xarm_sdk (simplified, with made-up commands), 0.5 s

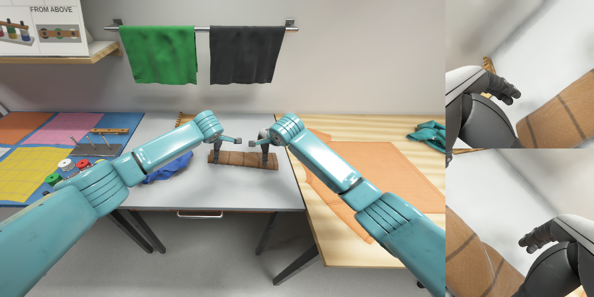R 643 -152 809, 1 0 -100, 100 -1 1, 96, tips 15 -10 124, 21 103 125, 4 104 126. L 654 24 809, 0 -1 -100, -100 0 0, 96, tips 15 10 123, 21 -103 125, 4 -104 126. Base. Head 0 45. Camera 180 0 1290, 71 0 -71, 0 -100 0
right.set_servo_cartesian([642.8, -152.3, 809.5, 179.5, -0.1, 89.5])
right.set_gripper_position(850)
right.move_thumb(14.6, -10.0, 123.7)
right.move_index(21.3, 103.0, 125.2)
right.move_middle(4.0, 104.1, 125.6)
left.set_servo_cartesian([653.8, 24.2, 809.3, -179.8, -0.4, -90.1])
left.set_gripper_position(850)
left.move_thumb(14.8, 10.4, 123.5)
left.move_index(21.3, -102.7, 125.0)
left.move_middle(4.1, -104.2, 125.7)
base.move(0.0, 0.0, 0.0)
head.move(0.1, 45.0)

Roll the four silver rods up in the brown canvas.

right.set_servo_cartesian([637.3, -152.1, 808.7, 179.6, -0.1, 89.5])
right.move_thumb(14.7, -10.5, 123.7)
right.move_index(21.2, 104.4, 124.5)
right.move_middle(4.0, 104.6, 125.5)
left.set_servo_cartesian([649.4, 24.1, 808.7, -179.9, -0.3, -90.1])
left.move_thumb(14.9, 10.7, 123.4)
left.move_index(21.2, -104.4, 124.6)
left.move_middle(4.1, -104.7, 125.6)
base.move(0.1, 0.0, 0.0)
head.move(0.1, 44.9)
